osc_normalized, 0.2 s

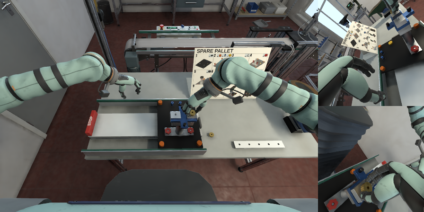R 366 -131 252, 1 -1 -100, -27 96 -2, 18, tips 12 23 105, 20 54 105, 6 54 106. L 461 120 250, 0 0 -100, -50 87 0, 46, tips 13 -10 105, 20 -68 106, 5 -69 105. Base. Head 0 54. Camera 75 -1 719, 57 0 -82, 0 -100 0

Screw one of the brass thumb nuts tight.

[-0.003, 0.003, 0.000, 0.005, 0.004, -0.662, 0.96, 0.003, 0.036, -0.013, -0.003, -0.035, -0.006, 0.000, -0.018, -0.006, 0.000, 0.000, 0.000, 0.000, 0.000, 0.000, -0.15, 0.000, 0.000, 0.000, 0.000, 0.000, 0.000, 0.000, 0.000, 0.000, 0.000, 0.000, 0.000, 0.000, 0.000]
